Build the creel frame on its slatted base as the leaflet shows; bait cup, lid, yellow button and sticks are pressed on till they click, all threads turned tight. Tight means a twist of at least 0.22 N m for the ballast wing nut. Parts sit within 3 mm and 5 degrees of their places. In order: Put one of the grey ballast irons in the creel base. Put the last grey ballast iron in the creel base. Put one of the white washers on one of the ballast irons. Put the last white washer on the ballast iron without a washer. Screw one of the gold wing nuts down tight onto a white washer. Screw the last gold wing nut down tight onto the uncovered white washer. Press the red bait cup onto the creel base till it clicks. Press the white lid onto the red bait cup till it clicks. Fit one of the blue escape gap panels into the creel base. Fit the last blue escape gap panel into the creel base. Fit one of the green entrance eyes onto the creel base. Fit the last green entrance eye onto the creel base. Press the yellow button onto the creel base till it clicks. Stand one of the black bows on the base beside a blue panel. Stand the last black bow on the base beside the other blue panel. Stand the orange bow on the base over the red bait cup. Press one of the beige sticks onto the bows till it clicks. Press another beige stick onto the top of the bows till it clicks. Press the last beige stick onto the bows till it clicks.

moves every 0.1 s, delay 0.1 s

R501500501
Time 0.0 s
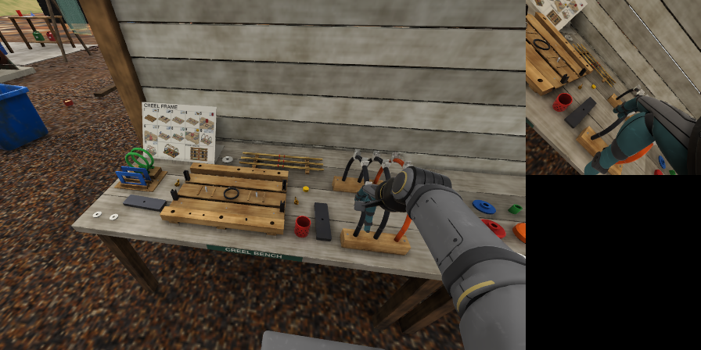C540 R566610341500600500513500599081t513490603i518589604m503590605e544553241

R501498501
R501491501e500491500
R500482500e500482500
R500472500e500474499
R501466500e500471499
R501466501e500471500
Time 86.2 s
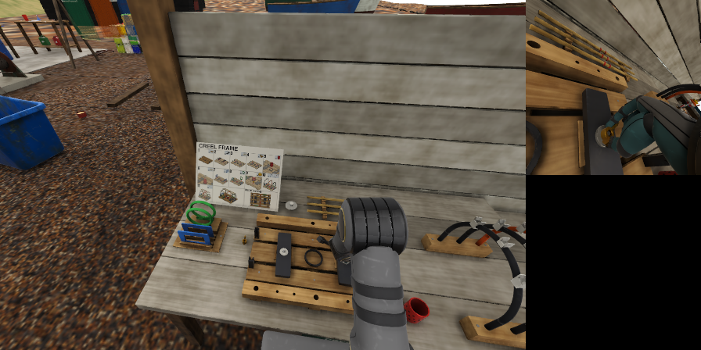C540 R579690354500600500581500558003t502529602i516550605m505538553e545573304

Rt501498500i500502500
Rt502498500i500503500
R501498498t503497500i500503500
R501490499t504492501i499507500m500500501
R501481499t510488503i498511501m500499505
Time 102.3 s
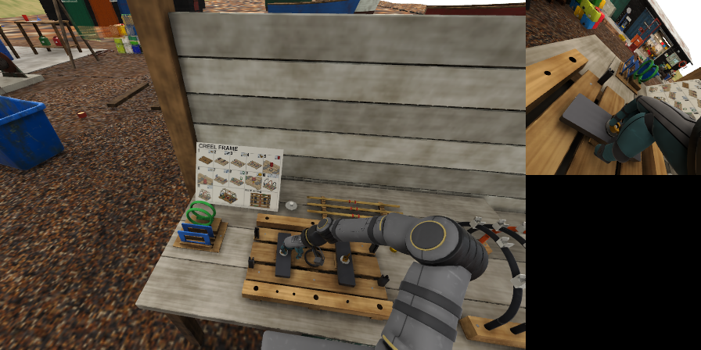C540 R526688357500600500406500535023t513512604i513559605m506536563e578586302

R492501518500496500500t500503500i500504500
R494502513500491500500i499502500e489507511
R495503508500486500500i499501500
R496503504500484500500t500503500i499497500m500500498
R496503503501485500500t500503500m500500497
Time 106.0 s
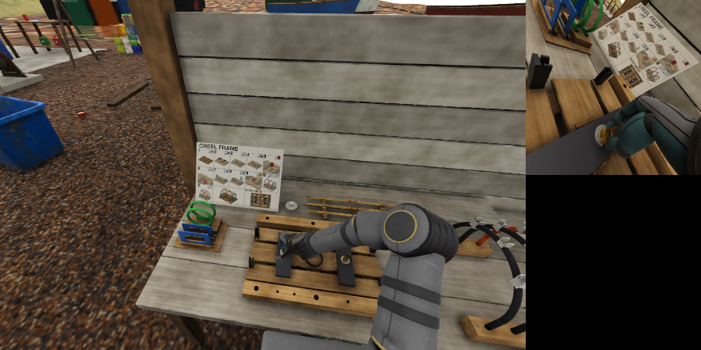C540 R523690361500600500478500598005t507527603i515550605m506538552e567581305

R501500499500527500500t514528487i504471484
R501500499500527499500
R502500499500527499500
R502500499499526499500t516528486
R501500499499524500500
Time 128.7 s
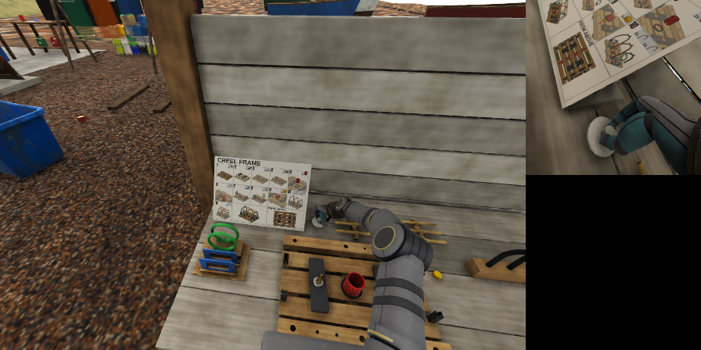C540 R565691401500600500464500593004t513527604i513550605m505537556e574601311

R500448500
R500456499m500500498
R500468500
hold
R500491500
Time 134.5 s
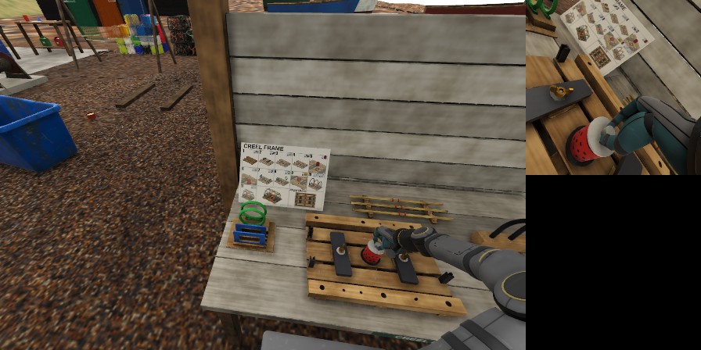C540 R607678359498600501488499599004t513527604i513550605m505537553e597582275

hold
R500500500
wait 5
R500502500
R500504500
R500507500
R500508500
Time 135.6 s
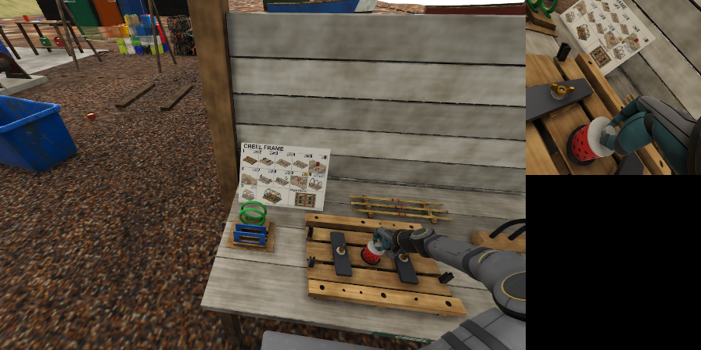C540 R607679359498600501488498599004t513527604i513550605m505537553e597582276

R500510500
R500511500
hold
hold
hold
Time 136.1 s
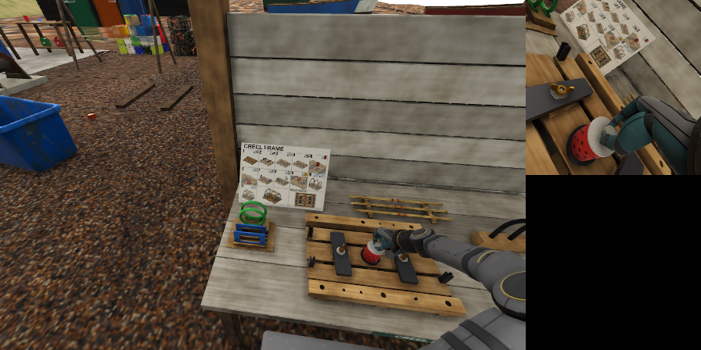C540 R607679360498600502488498599004t513527604i513550605m505537553e597582276

R500507500
R500503500
R500500500
R500498500t502519493i504481492
Rt500507498i501493498
Rt500499500i500501500
R500498500t500499500i500501500
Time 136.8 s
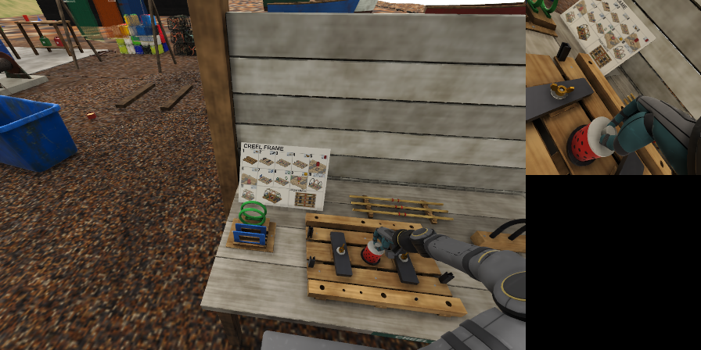C540 R607679359498600501488499599006t513526604i513551605m505537553e597582275

Rt500498500i500501500
Rt500498500i500501500
R500497501t500501499i500499499
R498486501i500498499
R493476503t500501500m500499509
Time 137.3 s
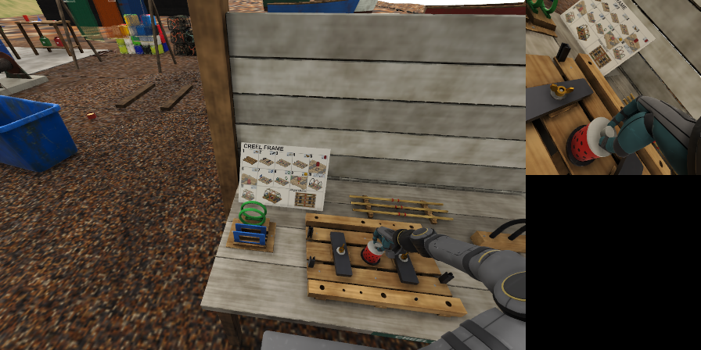C540 R607678359498600501488499599008t513524604i513553605m505537553e596581275

R475475511500501500500t501510498i502490497m500499508
R455483519500502500500t502519494i503481493m500500504
R439492527500503500500t503524491i504478490m500500498
R432497530500504500500t499494502i498509503m500500502
R429498531500505500500t499491503m500500502
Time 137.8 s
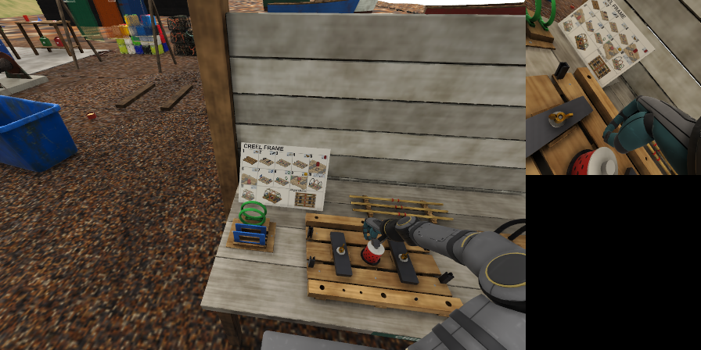C540 R591671366498600501490499600000t513534602i515542602m506536559e587574281

R429499530500505500500i498511503m500501503
R428498528500505500500m500500502
R427498526500504499500
R426498522500504499500
R425498519500504499500
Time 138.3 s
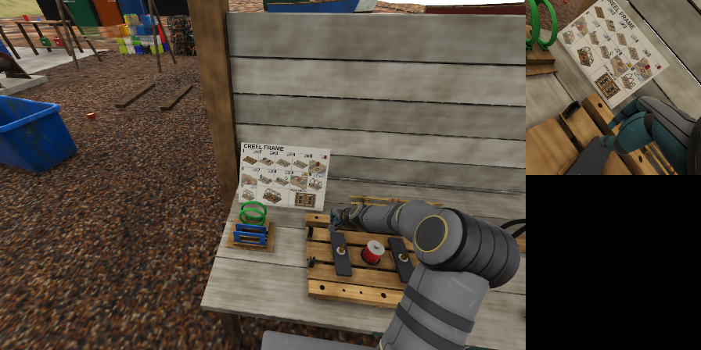C540 R563671377499600501497499600007t512525605i513553605m506536562e566569295

R424498515500505500500
R422498510500505500500
R422498506500505500500
R421498501500504499500
R422498497500504499500
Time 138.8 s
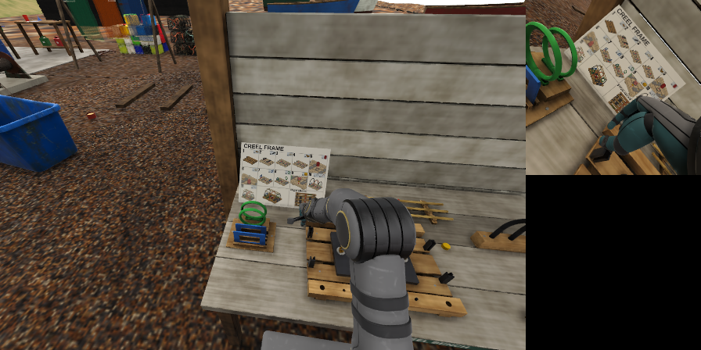C540 R534671381499600500504500600007t512525605i513553605m506536563e536569299

R422498493500504499500
R422497491500504500500
R423497489500504500500
R423498488501504500500
R427502488501504499500
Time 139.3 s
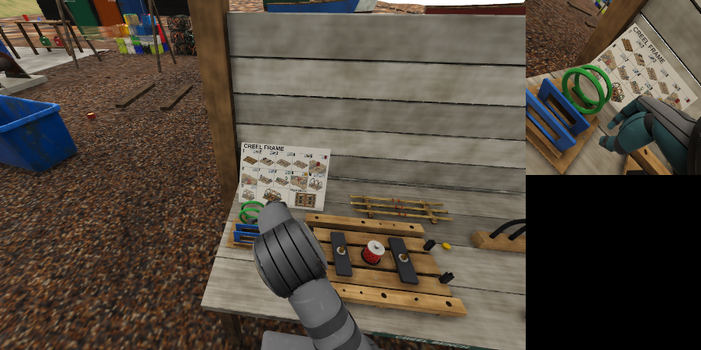C540 R504670378499600500509500600007t512525605i513553605m506536563e507576289

R443513490
R463523494500502499500
R482523497
R493516499
R498508499
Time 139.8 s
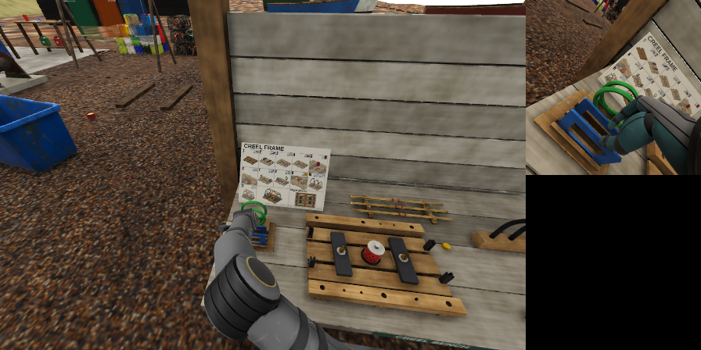C540 R489676375500600500512500599007t512525605i513553605m506536563e495587283

hold
R501502500
hold
hold
hold
hold
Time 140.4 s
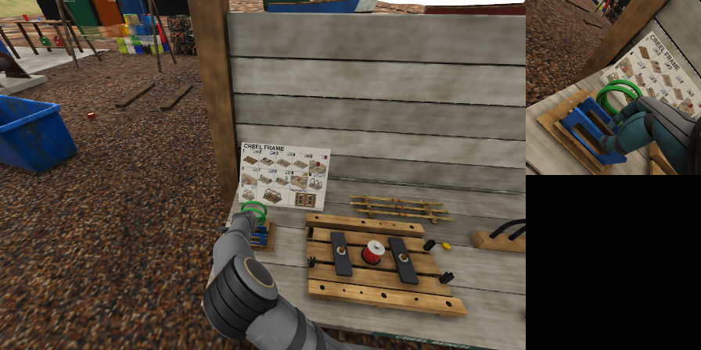C540 R488678375500600500512500599007t512525605i513553605m506536563e494587283

hold
R502499500
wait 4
R501505500
R502511500500500501500
R502517500
R502518500t500504500i500498500
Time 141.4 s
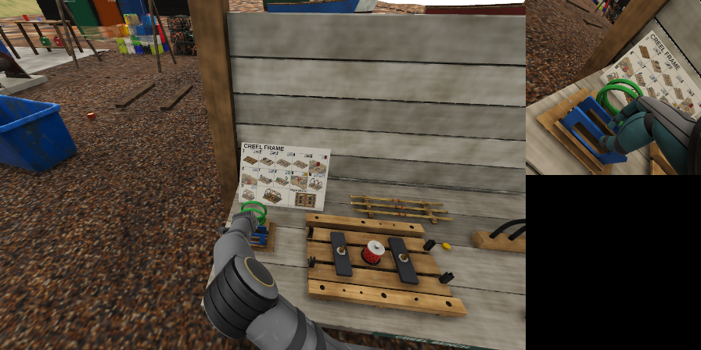C540 R489679375500600500512500599007t512525605i513553605m506536563e495588285

R501514500t500506500i500496500
R501508500
Rt500505500i500496500
Rt500505500i500496500
Rt500505500i500496500
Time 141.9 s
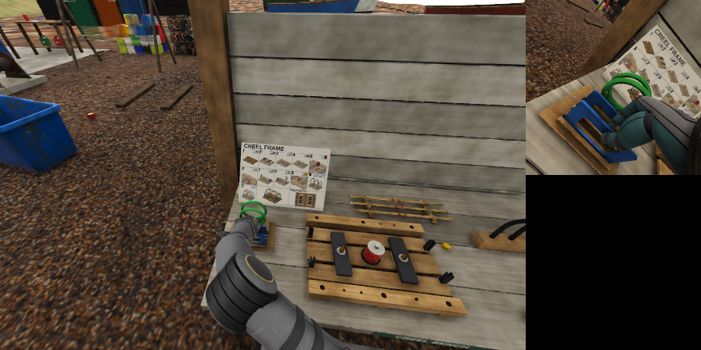C540 R489684375500600500512500599000t513531605i513549605m506536562e494590286

Rt500505500i501495500
Rt500503499i500497499
Rt501507497i501493497m500500498
Rt501511495i502489495m500500497
hold
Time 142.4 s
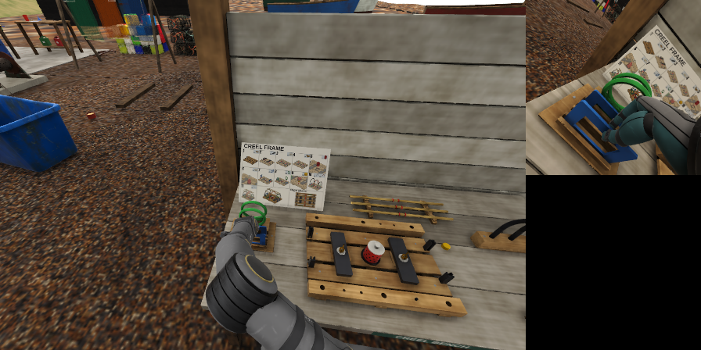C540 R489684375500600500512500599000t513534605i513547606m506536562e494590286

R501494500t501511496m500500497
R501483500m500500497
R504474498500502500500
R510470493501507500500m500500497e495489480
R519473487501513500500e490493473
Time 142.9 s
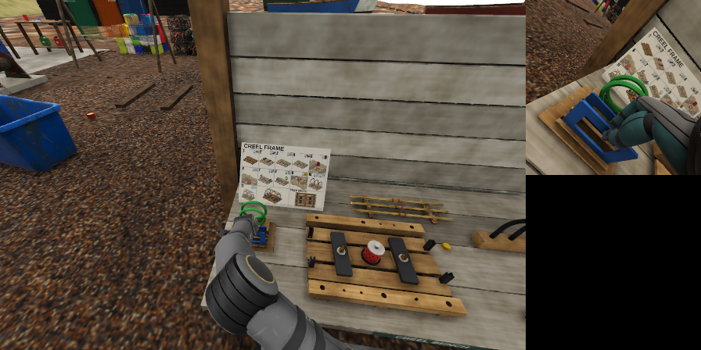C540 R489679375500600500513500599000t513534604i514546605m506536557e495587283

R527478481501519500500
R534483477501523500500m500500498
R537486474501526500500
R538487474501527499500
R538488474501527499500m500501498
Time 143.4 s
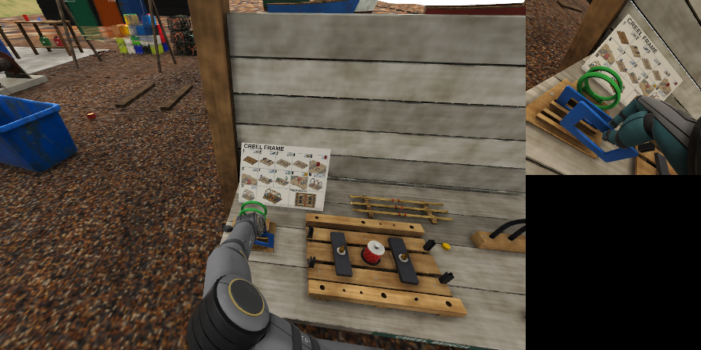C540 R500672367500600502539499592000t512534604i514546605m506537555e489587271

R538488476501527499500
R538488478501527499500
R537488482501526499500
R536488486501526499500
R535488490500526499500
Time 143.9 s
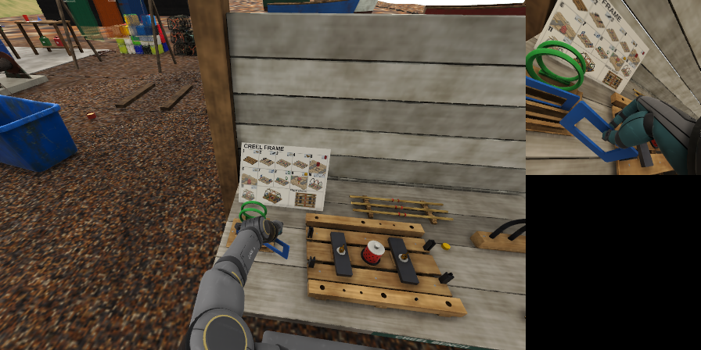C540 R514667358501600503569497573000t512534604i514546605m506538553e486591264

R535489493500527499500
R534488497500527498500
R533488500500527498500
R533488504500526498500
R532488508501526499500e502516527
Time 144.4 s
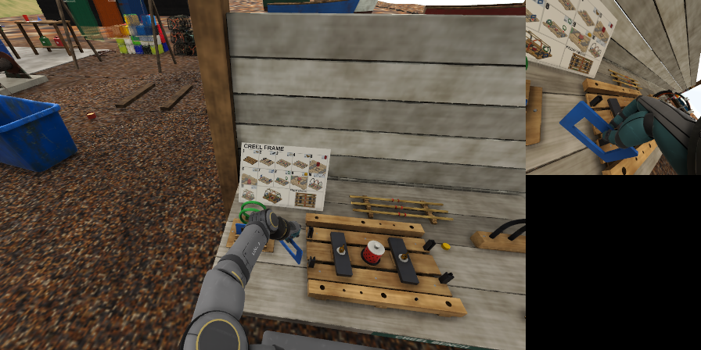C540 R527662356504600503590495544000t512534604i514546605m506538553e485596268

R531489511501526499500
R531488514500526499500
R530488516500526499500
R531488517500526499500
R530489517500526498500
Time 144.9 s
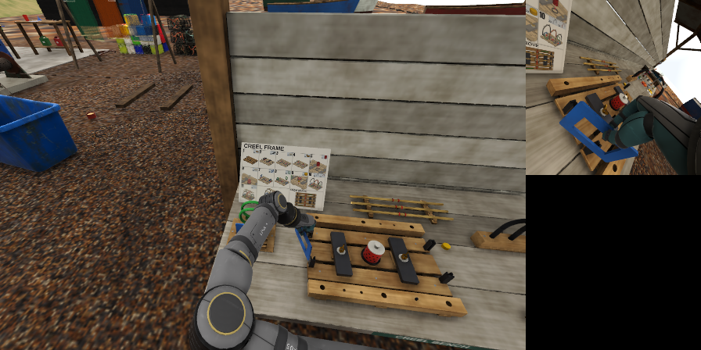C540 R539658361506600501599494510000t512534604i514546605m506538553e488601282

R530491517500526498500
R525499515500522499500
R518512510500515500500
R510521505500508500500
R505523502
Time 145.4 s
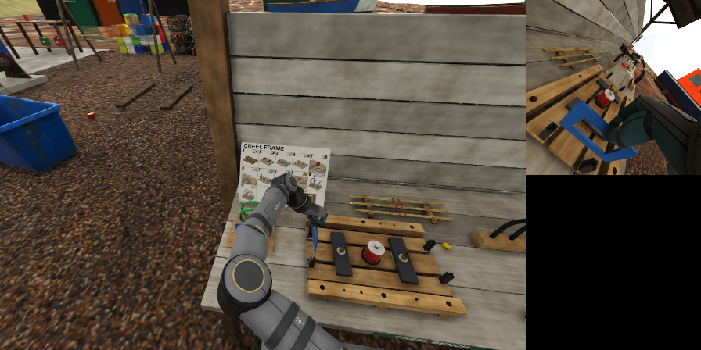C540 R549657366508600499598492481000t512534604i514546605m506538553e495605295

R502518501t503511496
R501511500
R501506500
R501503500
R501502500
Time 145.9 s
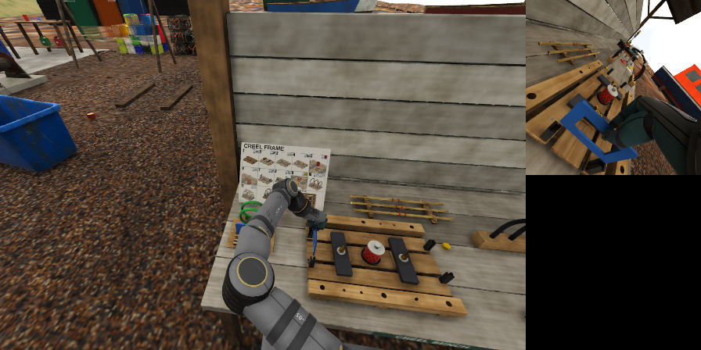C540 R549663366508600499597492479000t513534604i514546605m506538553e495607296

hold
hold
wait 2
R501500499500499501500
R501501499500497502500
R501502499500496503500
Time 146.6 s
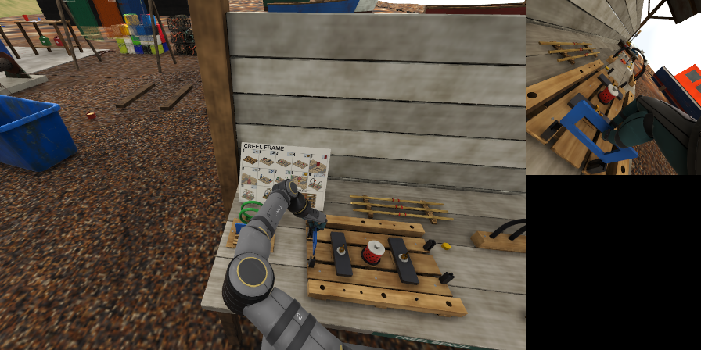C540 R549664366508600499598492479000t513534604i514546605m506538553e495607295

R501502498500495503500
R500504499
R500505499
R500507500
R501507500e499505500
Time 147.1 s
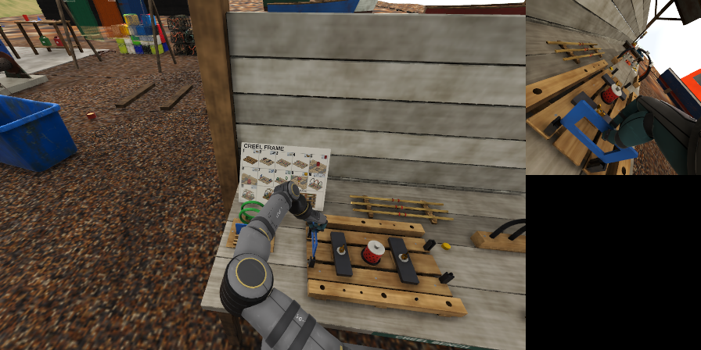C540 R549665366505600499599495484000t513534604i514546605m506538553e494606295

R501507500e499506500
R501507500e499506500
R501508500e499505499
R501508500e500504501
R501508500500500501500e500504501
